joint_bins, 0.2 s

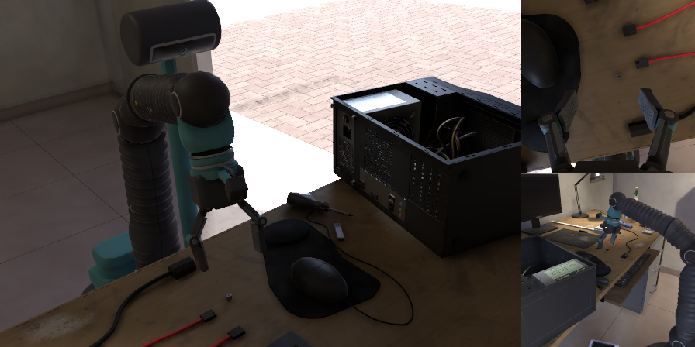R joints 10 0 74 -1 89 3, 518 -84 62, 27 -6 -96, -22 -98 0, 79. Torso joints 91. Camera 1111 -455 546, -72 53 -45, 61 79 -6

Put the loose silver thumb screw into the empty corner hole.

133 144 116 130 145 123 105 128
